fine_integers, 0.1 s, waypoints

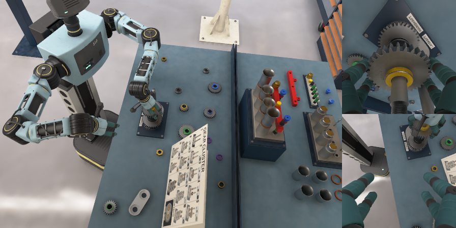R 419 -288 1166, -10 50 -86, 98 19 0, 79, tips 19 -48 131, 19 48 131, -19 48 131, -19 -48 131. L 478 -21 1012, 11 28 -95, -93 36 0, 87, tips 22 51 130, 19 -52 130, -19 -52 131, -19 52 131. Base. Camera 908 -653 2113, -25 49 -83, 87 49 3
41899,-28770,116588,-17165,-20747,-4621,7936,1864,-4798,13105,1857,4758,13107,-1857,4784,13125,-1857,-4766,13131,47828,-2138,101184,-16226,23780,2566,8705,2166,5101,13020,1857,-5224,13038,-1857,-5241,13128,-1857,5158,13149,0,0,0

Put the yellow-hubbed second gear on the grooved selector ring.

42135,-29084,116401,-17159,-20724,-4636,7965,1864,-4813,13104,1857,4792,13104,-1857,4819,13122,-1857,-4794,13129,47646,-2868,96614,-14936,22036,4149,7287,1900,2458,13045,1857,-908,12574,-1257,-1106,12643,-1857,1158,12849,-43,-57,-9
